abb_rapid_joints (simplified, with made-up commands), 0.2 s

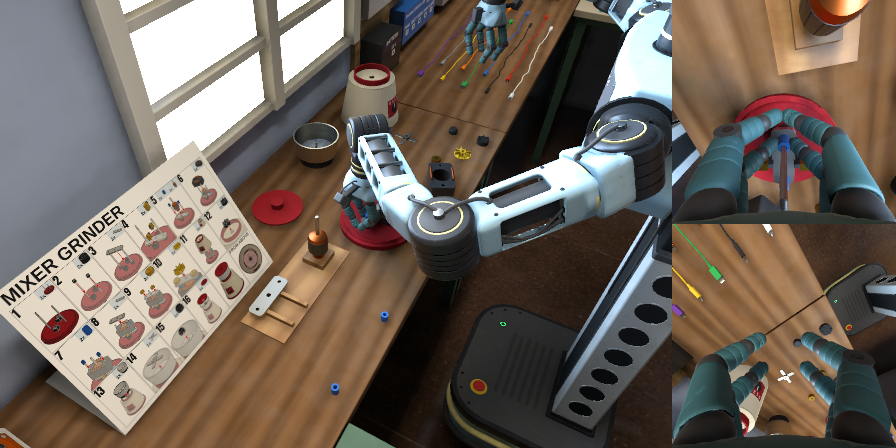R joints 68 75 -57 110 -91 103 68, 430 -355 201, 0 0 -100, -83 56 0, 36, tips 19 -26 131, 19 26 131, -19 26 131, -19 -26 131. L joints 66 50 -76 99 -106 87 38, 480 220 57, 0 0 -100, 98 -18 0, 0, tips 18 5 130, 19 -8 130, -19 -13 131, -19 13 131. Torso joints 667. Base. Camera 148 926 815, 35 -62 -70, -87 -49 0
T_ROB_R: MoveAbsJ [68.4,74.7,-57.2,109.8,-91.2,103.0,67.8], v10, fine, tool0;
T_ROB_R: g_MoveTo 35.7;
T_ROB_R: Set_thumb [18.6,-25.9,131.2];
T_ROB_R: Set_index [18.6,25.9,131.2];
T_ROB_R: Set_middle [-18.6,25.9,131.2];
T_ROB_R: Set_ring [-18.6,-26.1,131.2];
T_ROB_L: MoveAbsJ [65.9,49.7,-76.4,99.0,-106.1,87.4,37.6], v10, fine, tool0;
T_ROB_L: g_MoveTo 0.0;
T_ROB_L: Set_thumb [18.4,4.9,130.2];
T_ROB_L: Set_index [18.6,-8.4,130.1];
T_ROB_L: Set_middle [-18.6,-12.9,131.1];
T_ROB_L: Set_ring [-18.6,12.7,131.1];
Set_torso [667.0];
Set_base [0.0,0.0,0.0];

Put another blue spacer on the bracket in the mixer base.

T_ROB_R: g_MoveTo 35.8;
T_ROB_R: Set_thumb [18.6,-26.1,131.2];
T_ROB_R: Set_index [18.6,26.0,131.4];
T_ROB_R: Set_middle [-18.6,26.0,131.4];
T_ROB_R: Set_ring [-18.6,-26.2,131.4];
T_ROB_L: MoveAbsJ [65.9,49.7,-76.3,99.1,-106.1,87.4,37.6], v10, fine, tool0;
T_ROB_L: g_MoveTo 8.5;
T_ROB_L: Set_thumb [18.4,14.9,131.2];
T_ROB_L: Set_index [18.6,-16.4,131.1];
T_ROB_L: Set_middle [-18.6,-14.9,131.1];
T_ROB_L: Set_ring [-18.6,14.7,131.1];
Set_base [0.2,0.2,0.0];
